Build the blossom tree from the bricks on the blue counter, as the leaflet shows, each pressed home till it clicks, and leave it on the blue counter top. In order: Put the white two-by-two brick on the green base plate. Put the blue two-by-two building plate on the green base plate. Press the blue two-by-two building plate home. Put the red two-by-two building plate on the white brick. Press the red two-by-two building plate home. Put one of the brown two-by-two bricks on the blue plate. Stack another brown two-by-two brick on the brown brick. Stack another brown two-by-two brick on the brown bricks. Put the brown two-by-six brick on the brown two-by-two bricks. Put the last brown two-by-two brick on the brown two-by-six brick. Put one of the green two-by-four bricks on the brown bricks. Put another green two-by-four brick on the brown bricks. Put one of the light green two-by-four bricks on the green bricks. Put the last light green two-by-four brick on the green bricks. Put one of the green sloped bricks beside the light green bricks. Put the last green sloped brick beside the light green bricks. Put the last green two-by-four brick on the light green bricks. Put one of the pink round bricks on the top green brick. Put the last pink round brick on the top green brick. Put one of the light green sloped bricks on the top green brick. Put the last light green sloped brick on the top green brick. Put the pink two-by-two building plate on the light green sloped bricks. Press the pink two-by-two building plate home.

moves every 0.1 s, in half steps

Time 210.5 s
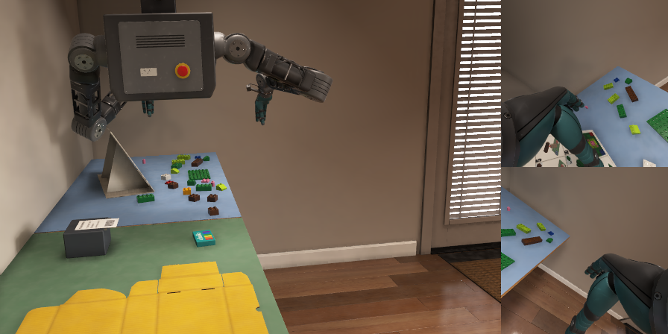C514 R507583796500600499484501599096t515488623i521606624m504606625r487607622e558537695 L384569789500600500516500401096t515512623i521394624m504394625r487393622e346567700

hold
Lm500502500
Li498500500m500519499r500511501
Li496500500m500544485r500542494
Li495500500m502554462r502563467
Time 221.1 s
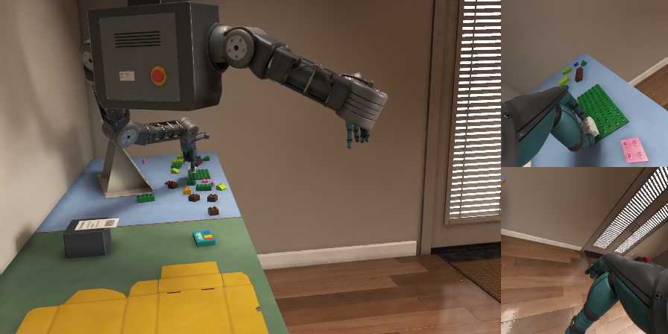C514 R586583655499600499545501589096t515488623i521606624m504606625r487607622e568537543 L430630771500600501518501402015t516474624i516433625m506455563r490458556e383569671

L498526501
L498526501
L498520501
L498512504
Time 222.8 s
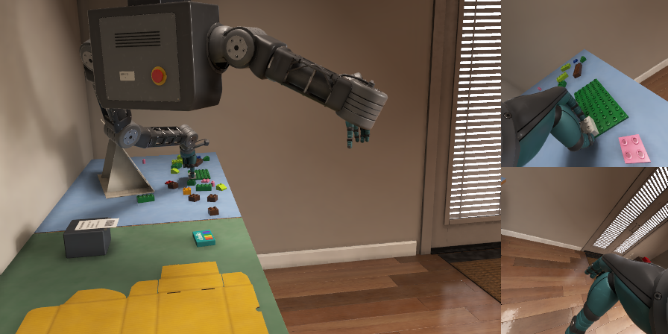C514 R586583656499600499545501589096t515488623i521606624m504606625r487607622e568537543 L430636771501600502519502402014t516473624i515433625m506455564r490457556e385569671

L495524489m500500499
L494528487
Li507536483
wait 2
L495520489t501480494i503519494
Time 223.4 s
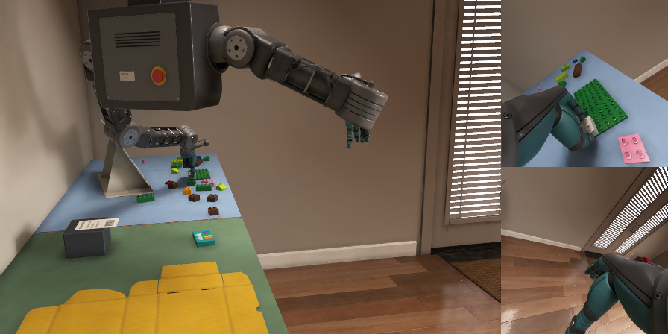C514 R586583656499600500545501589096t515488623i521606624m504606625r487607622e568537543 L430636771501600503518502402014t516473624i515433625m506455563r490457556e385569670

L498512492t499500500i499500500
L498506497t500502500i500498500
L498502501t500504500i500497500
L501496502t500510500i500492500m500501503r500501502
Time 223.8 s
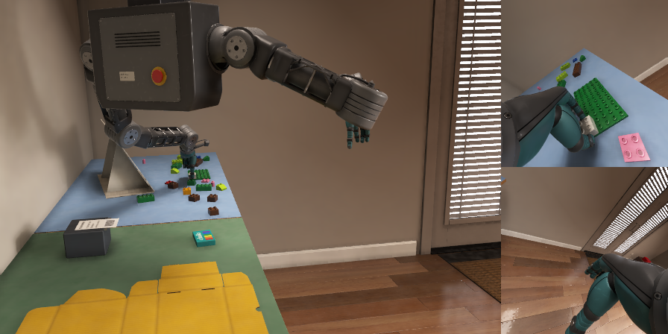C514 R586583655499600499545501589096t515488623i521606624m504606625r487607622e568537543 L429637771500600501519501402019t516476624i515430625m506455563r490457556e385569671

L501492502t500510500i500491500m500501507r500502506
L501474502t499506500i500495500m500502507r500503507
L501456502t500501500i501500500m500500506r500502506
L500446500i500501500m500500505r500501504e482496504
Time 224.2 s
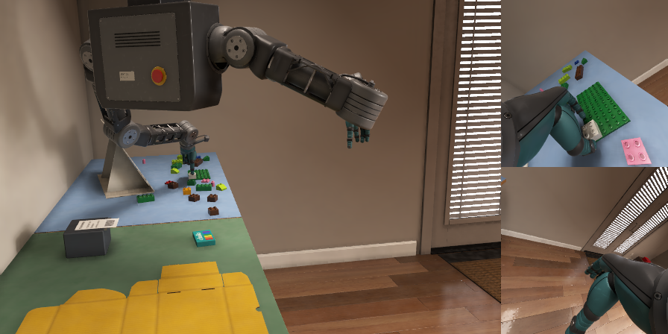C514 R586582655499600499545501589096t515488623i521606624m504606625r487607622e568537543 L430631771500600502519501402029t515484624i515423625m506457571r490460564e384569671

L500448500
L498466501
hold
L500498500
hold
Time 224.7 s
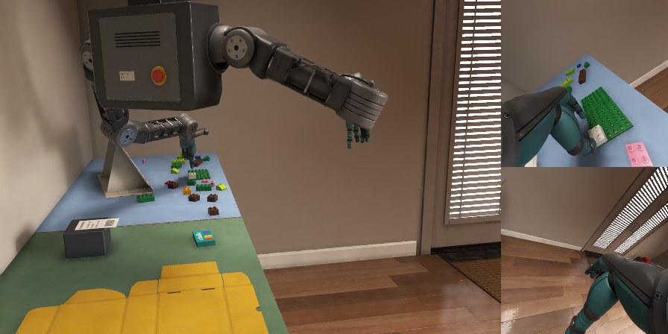C514 R586583655499600499545501589096t515488623i521606624m504606625r487607622e568537543 L430625771500600501519501402028t515483624i515423625m506457574r490460565e382568672

hold
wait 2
Lt500503501i500496501
Lt500512502i500486502
Lt499521501i500477500
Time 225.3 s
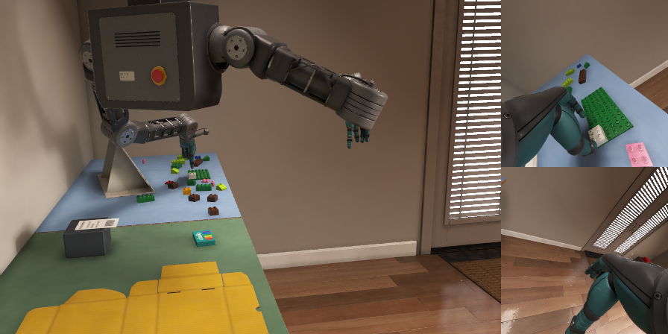C514 R586583655499600499545501589096t515488623i521606624m504606625r487607622e568537543 L430625771500600501519501402036t515488625i515417627m506457574r490460565e382568672

Lt500524498i501478497
Lt500517497i501486497
hold
hold
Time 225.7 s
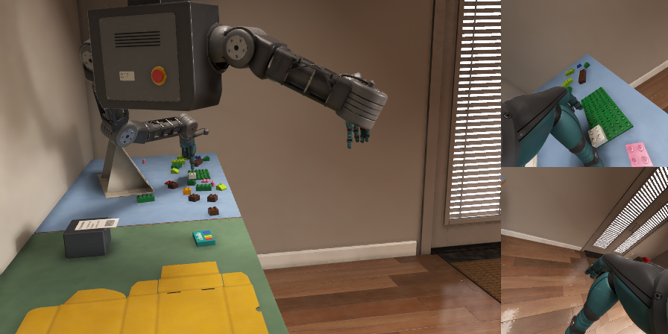C514 R586583655499600499545501589096t515488623i521606624m504606625r487607622e568537543 L430625771500600501519501402070t515511623i515396624m506457574r490460565e382568672

hold
L503480498500492500500t500495501i499506501
L510458494500480500500t500488501i499512501
L534434486498464501500t500486501i500512501
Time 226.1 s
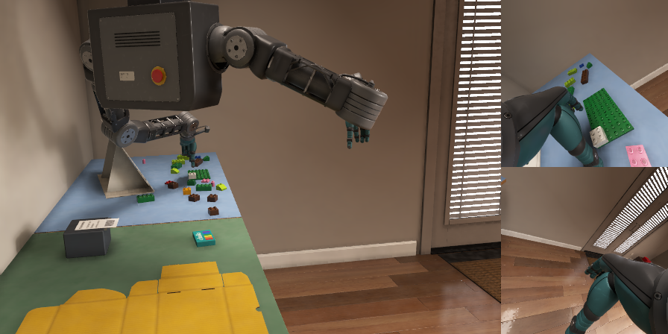C514 R586583655499600499545501589096t515488623i521606624m504606625r487607622e568537543 L430622771500600501522501402066t515509624i515401626m506457574r490460565e383568672

L555428476498450501500t500488496i500507498
L570436469498448501500t500489491i500509489e579484518
L568458466498454501500t501487483i501511483e567476522
L550486474498466501500t501490486i501510485e551478518
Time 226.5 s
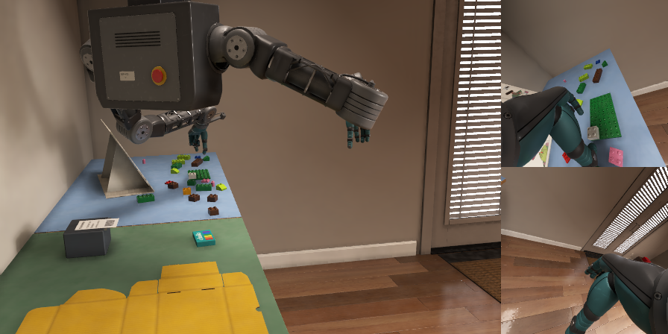C514 R586582655499600499545501589096t515488623i521606624m504606625r487607622e568537543 L442609766500600500554501416036t516489615i515419616m506457574r490460566e396566675

L533504485498478501500t499497498i500501501e536488509
L515510491t500490497i501508499m500500498r500499498e520496502
L505504497t499499499i500501498m500500501r500500501
Lt501491496i502510494m500500499r500500499
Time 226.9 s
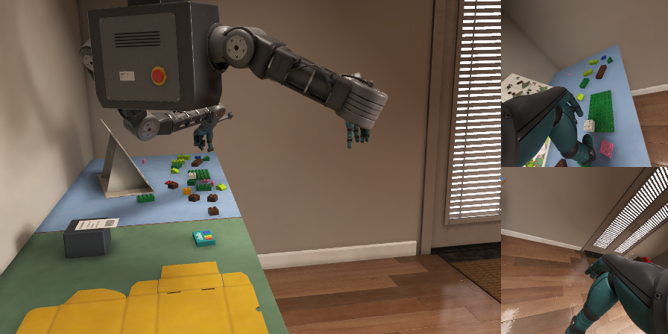C514 R586582655499600499545501589096t515488623i521606624m504606625r487607622e568537543 L447609763499600500562500422023t516479608i516426610m506457573r490460565e401564676

Lt502483493i503517490m500500497r500500497
Lt501502499i500498499m500500501r500500501
hold
Lt499512502m500500502
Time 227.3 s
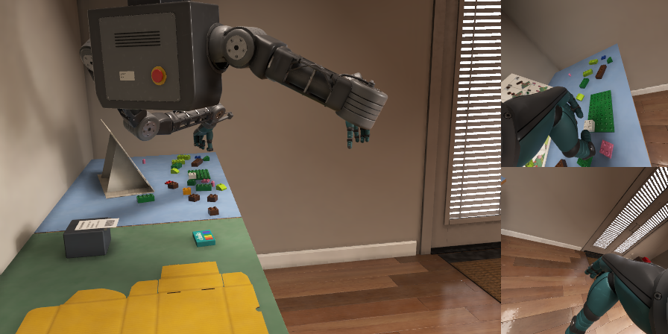C514 R586583655499600499545501589096t515488623i521606624m504606625r487607622e568537543 L447610764499600500562500422020t517477606i517428607m506457574r490460565e401564676

L498502501m500499501
hold
hold
hold
B502501497
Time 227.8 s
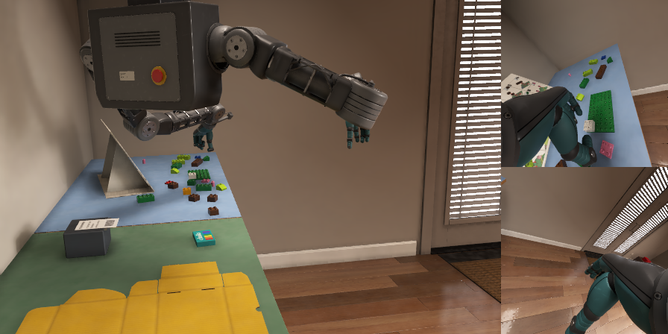C514 R586583655499600499545501589096t515488623i521606624m504606625r487607622e568537543 L446610764499600500562500422027t516482606i516425608m506456575r490460566e401564676

B508505488
B516511475
B524518460
B531525448
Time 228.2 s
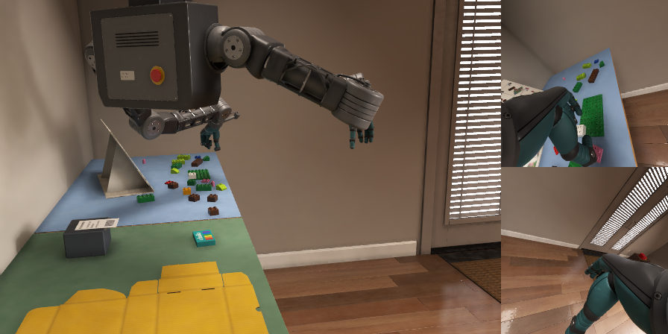C514 R589583653499600500550501587096t515488623i521606624m504606625r487607622e564537542 L456610769499600500557500418027t516482606i516425608m506456575r490460566e406564684

L501498502 B536531437
B540536428
B542541422
B542545419
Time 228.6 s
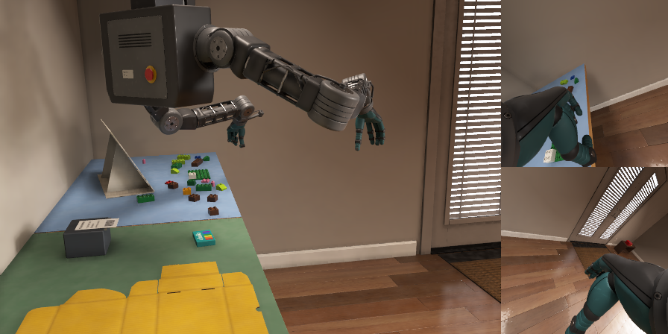C514 R594582643499600500566501575096t515488623i521606624m504606625r487607622e548537539 L486610783499600500541500409027t516482606i516425608m506456575r490460566e420564709

B540548419
B536549421
B531547426
B525544433
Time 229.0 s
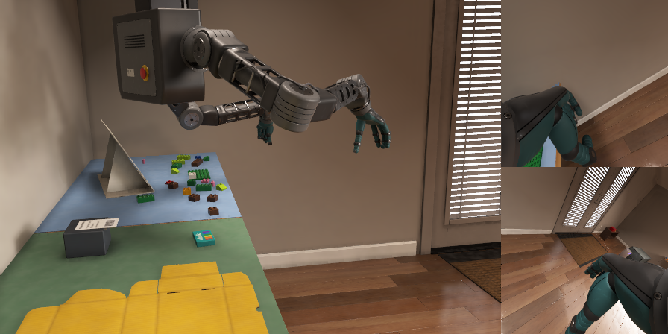C514 R592583632499600500581501559096t515488623i521606624m504606625r487607622e524537540 L518610792499600500519500402027t516482606i516425608m506456575r490460566e437564734

B519538442
B514531453
B509522466
B504513481
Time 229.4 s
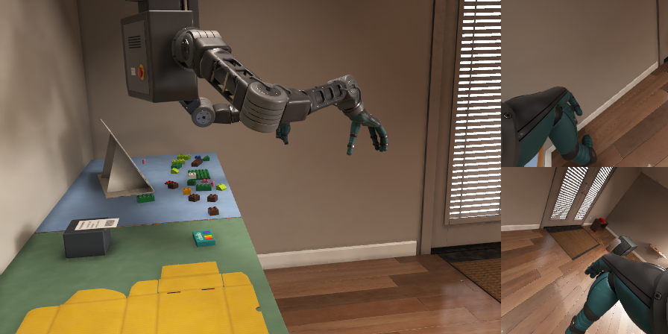C514 R587583625499600500588501548096t515488623i521606624m504606625r487607622e507537543 L535610793499600500507500400027t516482606i516425608m506456575r490460566e448564747

hold
hold
hold
hold
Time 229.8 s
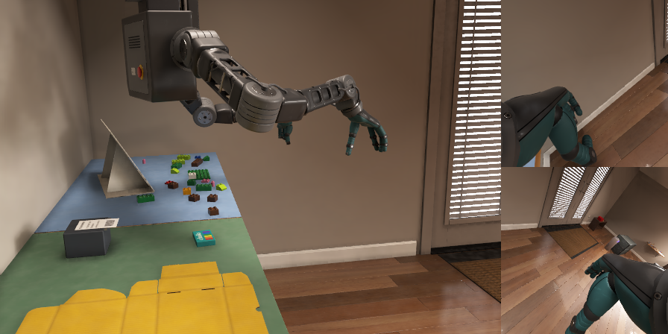C514 R587582623499600500589501546096t515488623i521606624m504606625r487607622e506537543 L537610792499600500505500400027t516482606i516425608m506456575r490460566e449564748

hold
hold
hold
R500504500 L500504500
R500514500e500514500 L500514500e500514500
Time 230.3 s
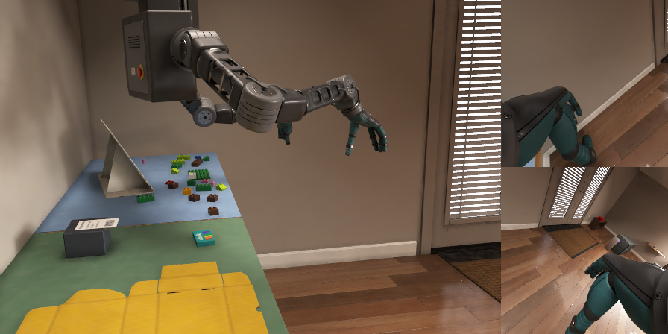C514 R586583623499600500589501546096t515488623i521606624m504606625r487607622e506537543 L537610793499600500505500400027t516482606i516425608m506456575r490460566e449564748

R500530500e500530500 L500530500e500532500
R500546500e500546500 L500546500e500546500
R500556500e498550501 L500556500e499548498
R500556500e498550501 L500556500e499546498
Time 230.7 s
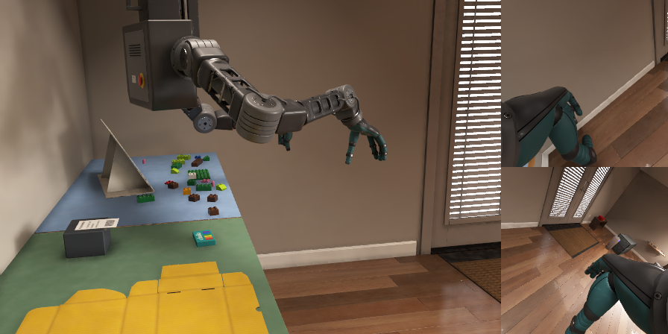C514 R586591623499600500589501546096t515488623i521606624m504606625r487607622e506545543 L537618793499600500505500400027t516482606i516425608m506456575r490460566e449572748

R500548500e498546501 L500548500e499544498
R500542500e500544500 L500542500e500544500
R500542500e500544500 L502542499e500544500
R500542500e500544500 L500542500e500544500
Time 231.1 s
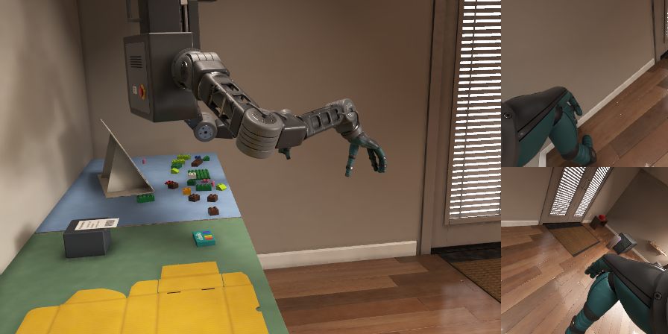C514 R586601623499600500589501546096t515488623i521606624m504606625r487607622e506554543 L537628793499600500504500400027t516482606i516425608m506456575r490460566e449581748

R500536500e502540499 L500536500e500542500
R500524500e503532498 L500524500e499536503
hold
hold
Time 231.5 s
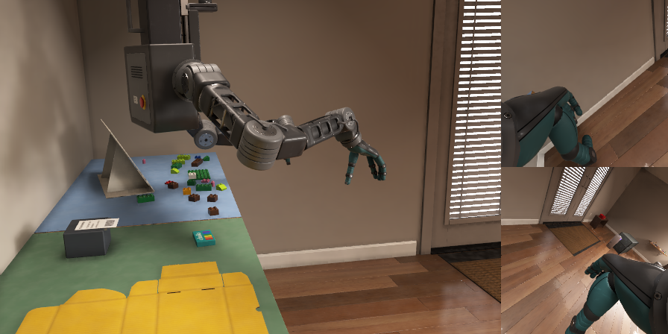C514 R586606623499600500589501546096t515488623i521606624m504606625r487607622e506561543 L537633793499600500504500400027t516482606i516425608m506456575r490460566e449588748

hold
hold
hold
L493476504
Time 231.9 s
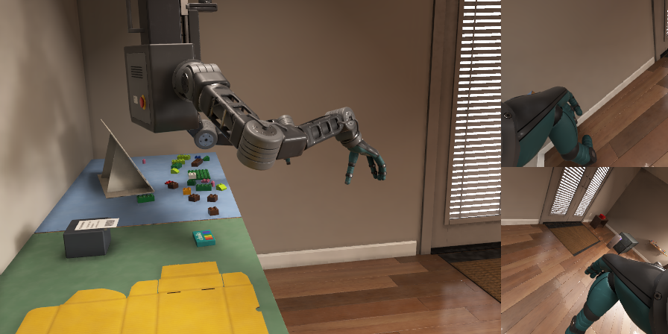C514 R586606623499600500589501546096t515488623i521606624m504606625r487607622e506560543 L537633793499600500505500400027t516482606i516425608m506456575r490460566e449587748

L482454513
L447452544
L413468572
L388482589
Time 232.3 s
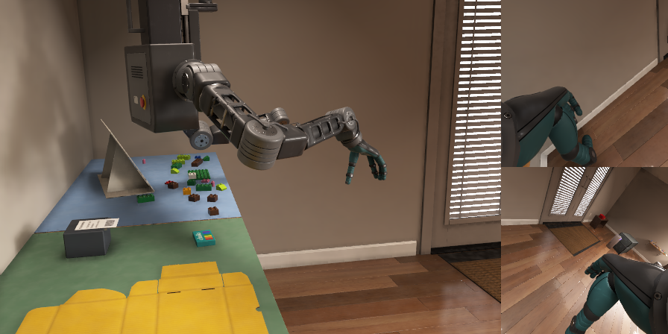C514 R587606623499600500589501546096t515488623i521606624m504606625r487607622e506560543 L528625800499600500505500400027t516482606i516425608m506456575r490460566e441589753

L385488591
L386494590e402504543
L385496591e403498540
L385498591e407494536
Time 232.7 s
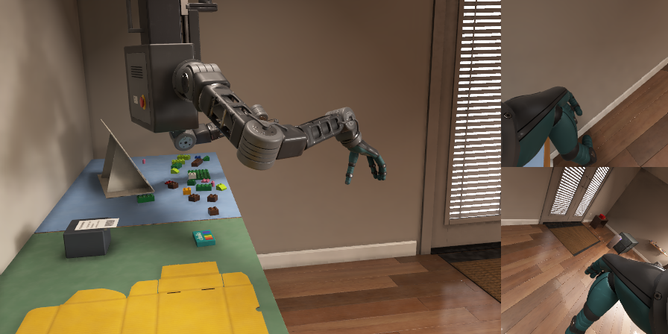C514 R586606623499600500589501546096t515488623i521606624m504606625r487607622e506560543 L504623818500600500504500400027t516482606i516425608m506456575r490460566e421591761

L385500591e410490529
L386502590e414484524
L386504593e417480522
L387504592
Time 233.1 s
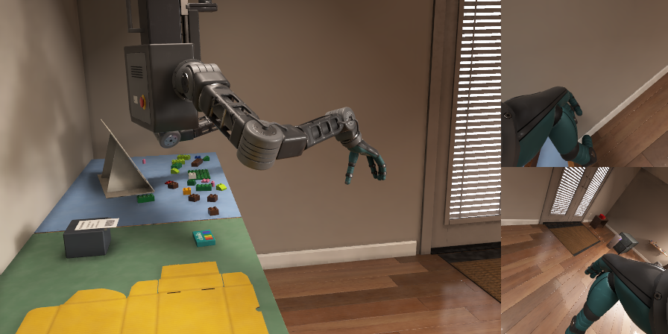C514 R586606623499600500589501546096t515488623i521606624m504606625r487607622e506560543 L481623836499600500504500400027t516482606i516425608m506456575r490460566e404588766

L385504591
L386504590
L385506591503500501500
L386508590
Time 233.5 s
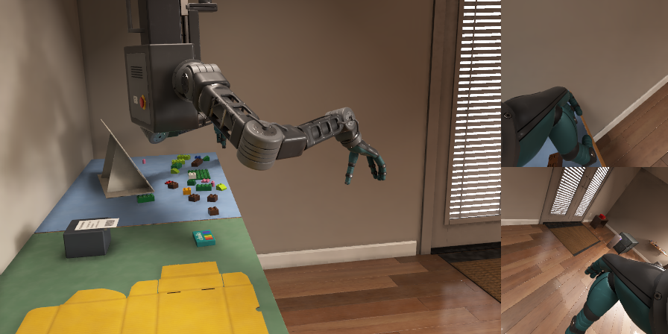C514 R586606623499600500589501546096t515488623i521606624m504606625r487607622e506560543 L461624852499600500504500400027t516482606i516425608m506456575r490460566e391583769

L386510590
L386512590e468468520
L388516589e476466522
L396524582
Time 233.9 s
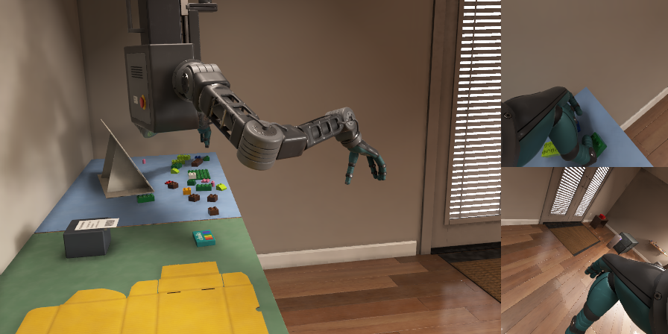C514 R586606623499600500589501546096t515488623i521606624m504606625r487607622e506560543 L435626873499600501504501400027t516482606i516425608m506456575r490460566e384577773

L412534570
L445540545
L475540520
L497528502
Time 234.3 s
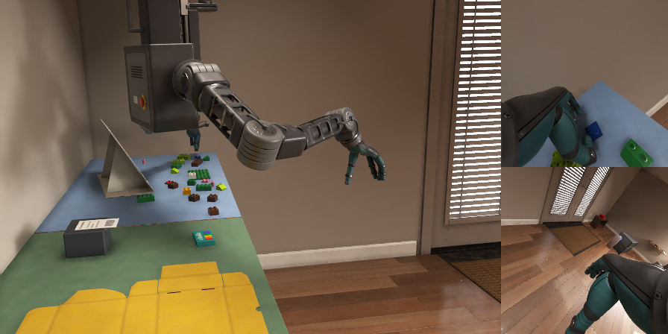C514 R586606623499600500589501546096t515488623i521606624m504606625r487607622e506560543 L422633883500600501504501400027t516482606i516425608m506456575r490460566e386574775

L501514497
hold
L501500502
hold
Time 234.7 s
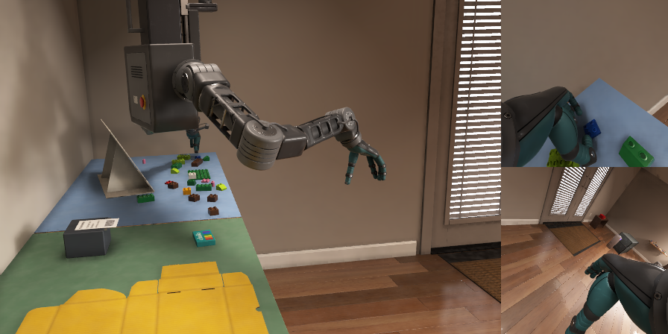C514 R586606623499600500589501546096t515488623i521606624m504606625r487607622e506560543 L422635883499600501504501400027t516482606i516425608m506456575r490460566e386575775

hold
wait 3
L499500498
hold
L499498498
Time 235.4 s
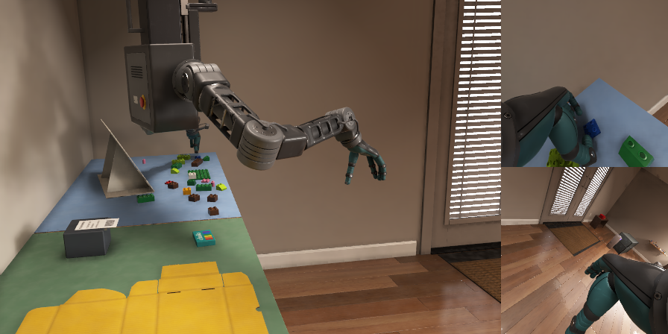C514 R586606623499600500589501546096t515488623i521606624m504606625r487607622e506560543 L422635882499600501504501400027t516482606i516425608m506456575r490460566e386575775

L502498499
hold
hold
L501510502
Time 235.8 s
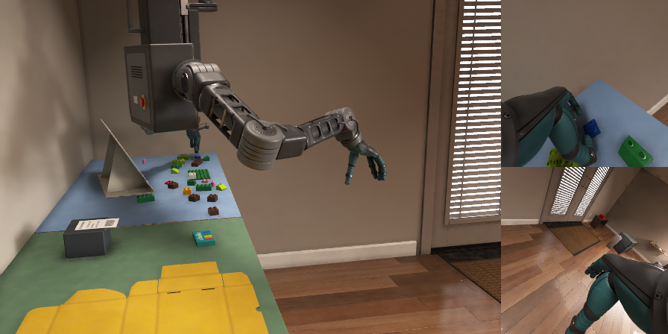C514 R586606623499600500589501546096t515488623i521606624m504606625r487607622e506560543 L422635882499600501504501400027t516482606i516425608m506456575r490460566e386575775

L500520504500498500500
L500528504
L500530504
L501526502
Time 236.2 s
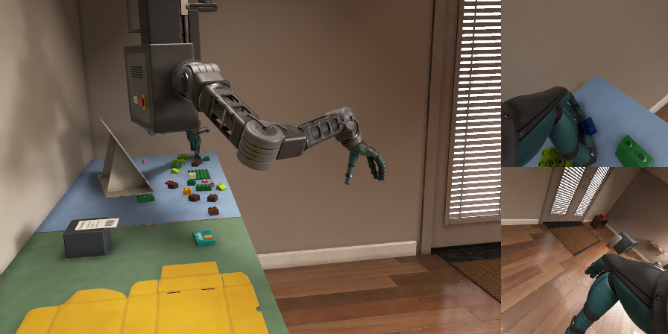C514 R586606623499600500589501546096t515488623i521606624m504606625r487607622e506560543 L422640883499600501505501400027t516482606i516425608m506456575r490460566e389575776

L500522500t501495500i501505500
L500514500
L500510500i500505500
Li500505500
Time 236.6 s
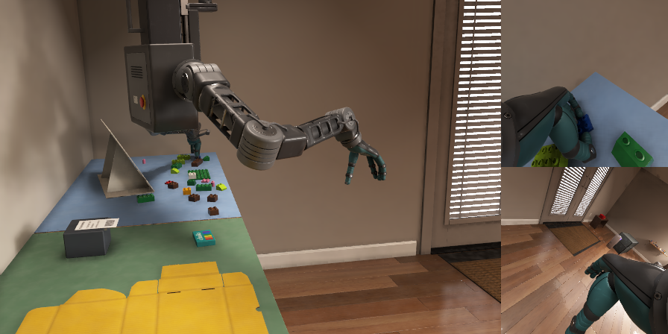C514 R586606623499600500589501546096t515488623i521606624m504606625r487607622e506560543 L422643883499600501505501400019t517477606i517430608m506456575r490460566e390576776

Lt500499500i501505500
Lt500497500i501505500
Lt500498500i500501500
Lt500498499i500503499m500500499r500500499
Lt500494498i501506497m500500497r500500497
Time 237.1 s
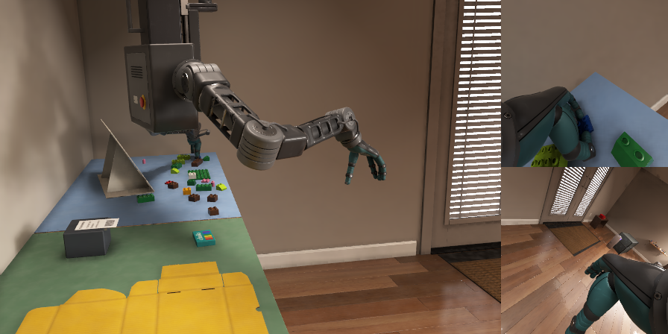C514 R586606623499600500589501546096t515488623i521606624m504606625r487607622e506560543 L422643883499600501505501400016t517476607i517433608m506456574r490460566e391576776

Lt500497499i501504498
Li501505498m500500497r500500497
Lt500496498m500500497r500500497
L500482500500498500500i501506497m500500497r500500497
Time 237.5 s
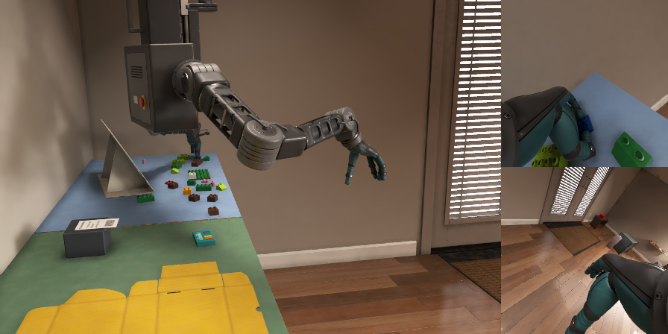C514 R586606623499600500589501546096t515488623i521606624m504606625r487607622e506560543 L422643883499600501505501400016t517475607i518433608m506456570r490460561e390576776

L499452498t500495498i501507497m500500497r500499497
L491414489498496501500
L479390473498492501500t500494497i501508496m500500497r500499498
L473398463497490499500t500491497i501511496m500500497r500499498
